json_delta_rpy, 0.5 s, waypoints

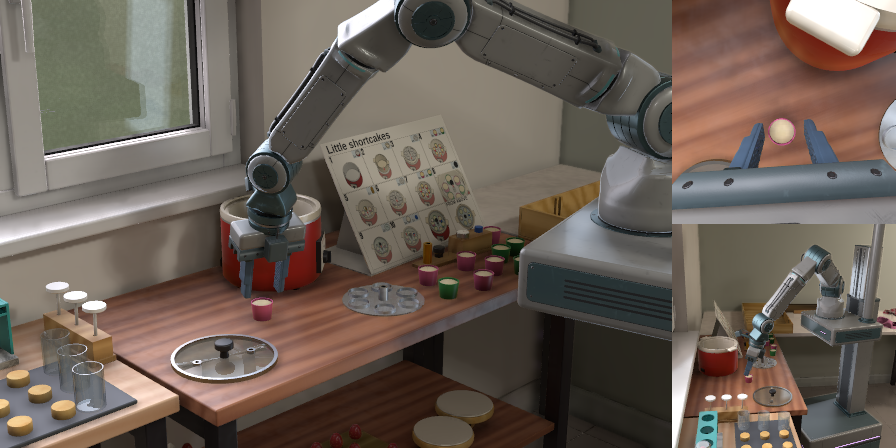R 597 242 734, 23 -14 -96, -50 -87 0, 46. Base. Camera -368 1485 1343, 53 -79 -31, -83 -55 -1

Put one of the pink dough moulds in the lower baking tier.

{"arm": {"position": {"x": 0.9, "y": 3.7, "z": -23.5}}}
